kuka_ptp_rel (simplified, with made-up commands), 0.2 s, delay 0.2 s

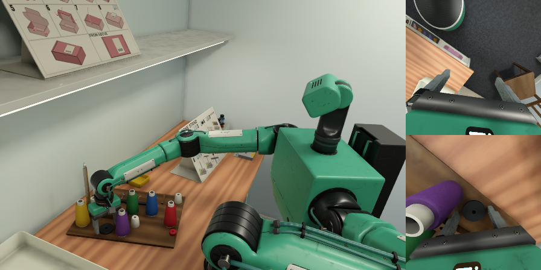R joints 81 12 -95 47 -92 79 -95, 772 -120 29, 0 0 -100, 76 65 0, 68. L joints 3 116 11 109 119 -94 22, 433 489 385, 0 0 -100, 0 100 0, 110. Torso joints 576. Base. Camera 515 779 881, -9 -90 -43, -99 6 8

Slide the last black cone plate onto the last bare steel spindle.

; hold
